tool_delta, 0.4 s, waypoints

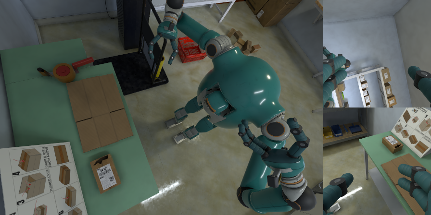R 112 550 433, -14 56 -82, -99 -12 9, 67, tips 0 -45 146, 12 39 147, -12 39 147. L 337 317 85, -58 -32 75, 34 -93 -13, 94, tips 0 56 146, 12 -55 147, -12 -55 147. Base. Camera 931, 19 92 33, 98 -21 0

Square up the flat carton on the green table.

R483510511504498496493t500506500i500498500m500498500 L516541524468484434507t500503499i500497500m500497500
